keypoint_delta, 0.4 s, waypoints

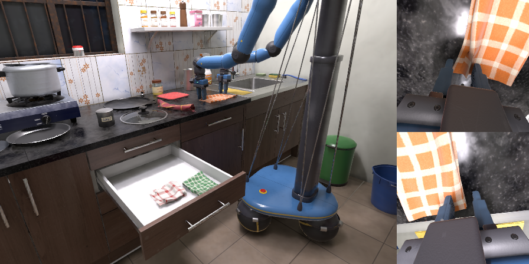R 164 361 1660, -6 100 -6, -68 0 74, 35. L 11 363 1519, 6 100 5, 68 -1 -73, 34. Base. Camera 1182, -1 37 93, 100 4 0

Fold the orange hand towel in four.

R512456495492499495492498495 L504455489506499506506499506 B500500500
